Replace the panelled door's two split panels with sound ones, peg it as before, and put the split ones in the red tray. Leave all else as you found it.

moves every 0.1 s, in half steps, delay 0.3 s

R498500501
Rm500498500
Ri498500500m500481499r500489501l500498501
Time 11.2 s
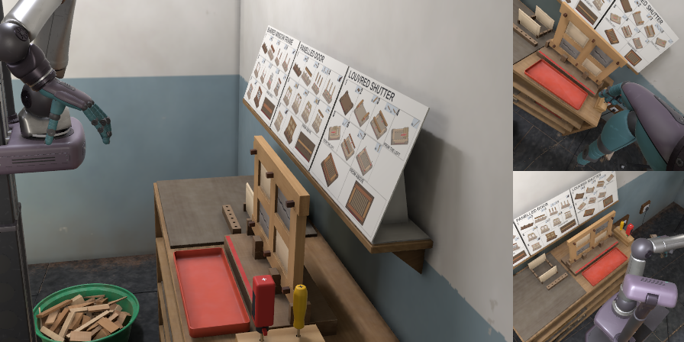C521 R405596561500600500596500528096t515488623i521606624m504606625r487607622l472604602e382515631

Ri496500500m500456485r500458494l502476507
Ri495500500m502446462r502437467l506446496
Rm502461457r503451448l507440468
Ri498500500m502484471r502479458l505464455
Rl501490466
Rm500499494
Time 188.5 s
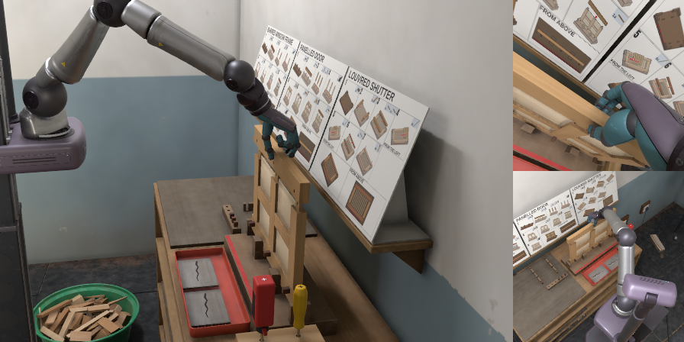C521 R515623618497600500597503523019t515532625i522566625m503566624r490540566l479539560e413534628

hold
hold
R496496501
hold
hold
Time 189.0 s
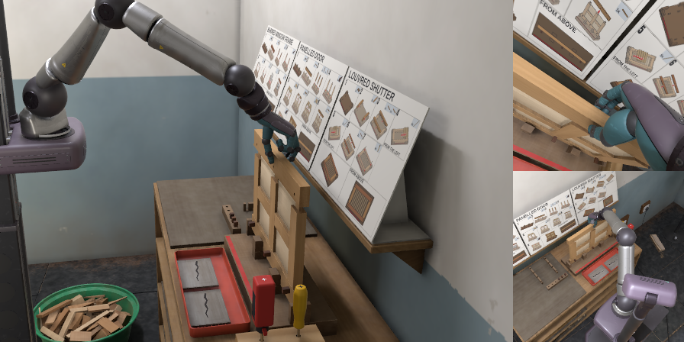C521 R515625618497600500597503523019t515532625i522566625m503566624r490540566l479539560e414534628

R497506500
R498514501497500500500
R498520501
R497520503
R496516501
R496514501
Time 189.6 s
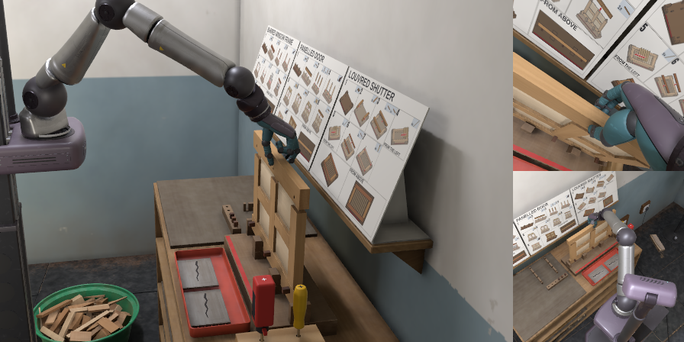C521 R515628618497600499597503523019t515532625i522566625m503566624r490540566l479539560e414535628

hold
hold
hold
R497500500t500513497i500494499m500494498
Rt500504499i500498499m500498499
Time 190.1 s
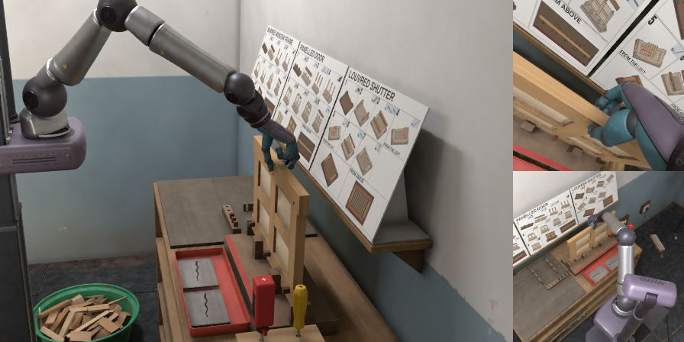C521 R515631618497600499597503523020t515531625i522566626m503566624r490540566l479539560e415536627

Rt500499500i500501500m500501500
R496498501t500497500i500503500m500503500
Rt500495500i500505500m500505500
Rt500485499i500512500m501513501
R498498501t500488499i501508500m502510501
Rt500493500i501503500m502503501
Rt500499500m502498500
Rm501498500
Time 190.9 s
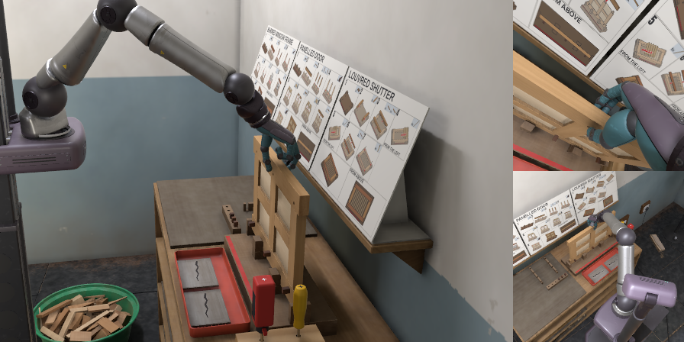C521 R515631618497600499597503523040t515521625i522576626m504576625r490540566l479539560e415536627

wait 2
R497494500
R497476500
R497456500
R497442503
R497442503
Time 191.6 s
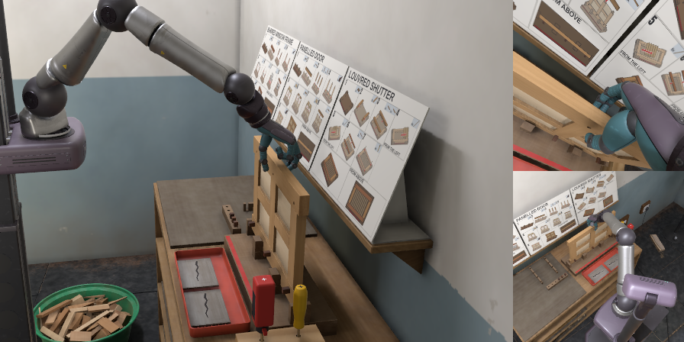C521 R515630618497600499597503523044t515517624i523576626m506576625r490540566l479539560e415536627

R498458501
R497478500
hold
hold
hold
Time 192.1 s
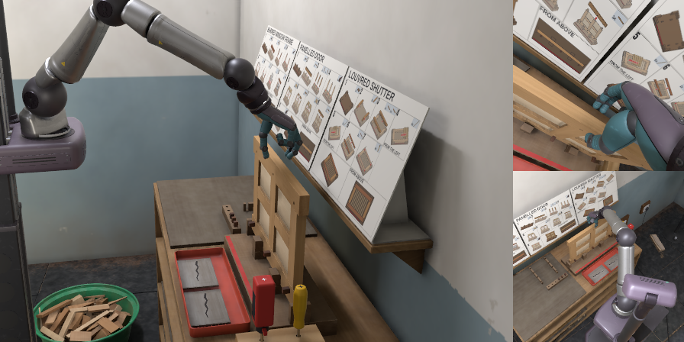C521 R515621618497600499597503523044t515517624i523576626m506576625r490540566l479539560e412533629

Rt500499500i500502500
Rt500493501i499509501m499490495
Rt500483501i496517501m499475479
Rt501477500i495523499m500470460
Rt500478497i494519497m501482462
Rt500487497i495511497m501494474
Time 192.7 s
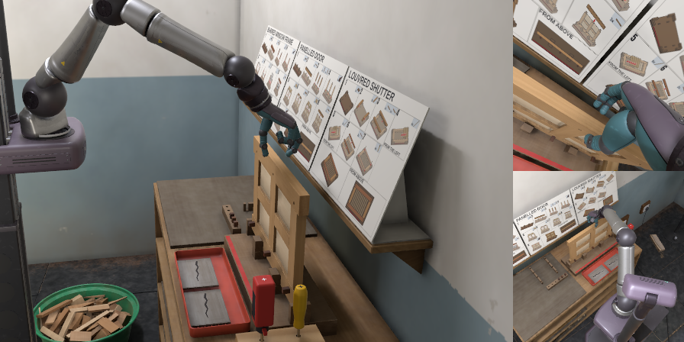C521 R515620618497600499597503523050t515509626i522586627m505563617r490540566l479539560e412533629

hold
Rm500499495
hold
hold
hold
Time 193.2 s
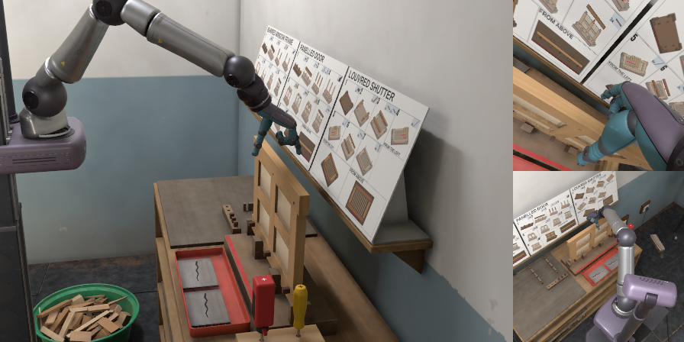C521 R515620618497600499597503523072t515488623i515605624m506544575r490540566l479539560e412533629

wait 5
R482496513t500516502i500483502
R462494527t500517502i500482502
R434490549500500497500t500514501i500486501
R414488565t500510500i500489500
R401494581497500497500t500510500i500489500
R399504591t500512500i500489500
R404522600497502497500t500510500i500488500
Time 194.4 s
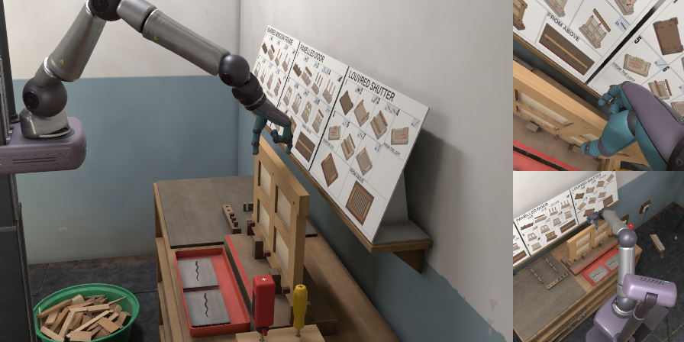C521 R509620623498600499597502523045t515505625i515587626m506544575r490540566l479539560e405526632

R415538604t500509500i500494500
R430556606499502498500t500509500i500494500
R443570606499500498500t500503499i500493499m500500499r500500499l500500499
R457582604499500498500t500504500i500497500m500501500
R466588602499500498500t500506499i500494499m500500499
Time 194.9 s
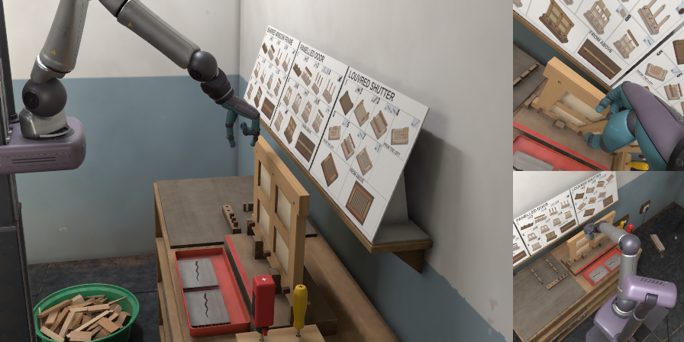C521 R489624644500600497598500522020t515522625i515571626m506543574r490540566l479539560e393518640

R473592601t501512497i501490497m500500497r500500497l500500498
R479596599500500497500t500500499i500501500m500500501r500500501l500500501
R484600595t500496501m500500502
R487602593502500496500m500500502
R493604590502500496500e585566535
